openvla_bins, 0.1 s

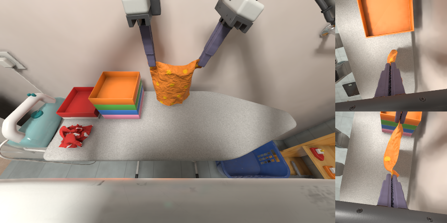R 116 -168 374, -31 54 78, 0 -82 57, 2. L -52 -168 374, 7 57 82, 0 -82 57, 2. Base. Head 0 55. Camera 1343, 0 -57 -82

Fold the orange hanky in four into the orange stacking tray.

128 128 128 128 128 128 3 128 128 128 128 128 128 0 128 128 128 128 128
